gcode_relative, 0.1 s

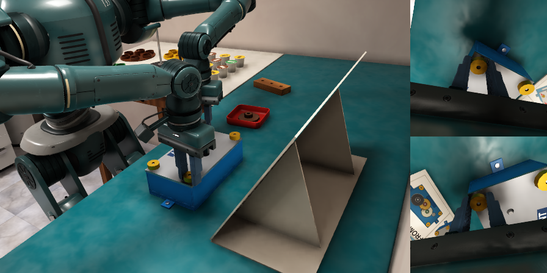R 447 -97 80, -1 0 -100, -99 13 1, 26. L 350 95 80, 0 0 -100, 96 27 0, 26. Base. Camera 806 -548 487, -50 72 -49, 84 54 -7

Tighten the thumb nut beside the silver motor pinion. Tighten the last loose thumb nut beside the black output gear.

T1 G91 G1 X0.0 Y0.0 Z0.0 A0.0 B0.0 C2.9 S40.9
T2 G91 G1 X0.0 Y0.0 Z0.0 A0.0 B0.0 C2.9 S35.6
